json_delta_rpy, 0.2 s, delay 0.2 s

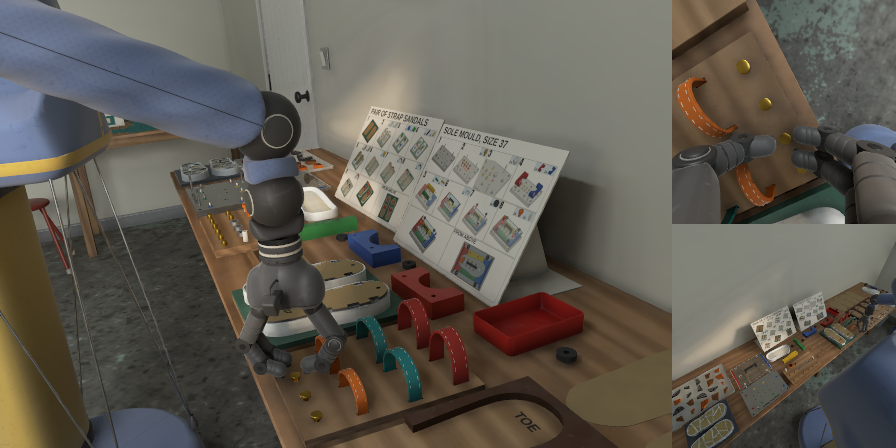R 619 -662 9, 0 -1 -100, -96 28 0, 18, tips 0 -21 159, 15 19 160, -15 19 160. Base. Camera 672 -1404 474, 3 95 -32, 99 -7 -9

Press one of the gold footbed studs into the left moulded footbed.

{"arm": {"position": {"x": 0.1, "y": 0.2, "z": -4.4}}}
